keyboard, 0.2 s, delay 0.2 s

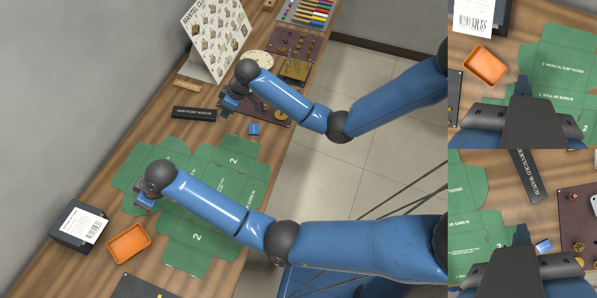R 13 877 784, -28 95 11, 37 0 93, 0. L -217 880 448, -35 92 16, 37 -3 93, 0. Base. Camera 1806, 1 81 59, 100 -1 0

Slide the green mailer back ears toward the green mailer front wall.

R> a17 f7 s9 i1 j2 L> d7 f18 s1 j2
